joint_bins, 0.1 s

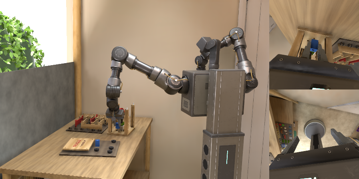R joints 148 8 -120 122 -41 38 -154, 380 -69 289, 0 0 -100, 0 -100 0, 110. L joints 147 52 100 122 56 12 74, 231 579 81, 47 -24 -85, 46 89 0, 23. Torso joints 678. Base. Camera -1728 923 618, 96 -22 -15, -22 -97 2

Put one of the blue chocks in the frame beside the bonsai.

128 128 128 128 128 128 128 255 126 128 133 129 125 125 129 1 128 128 128 128
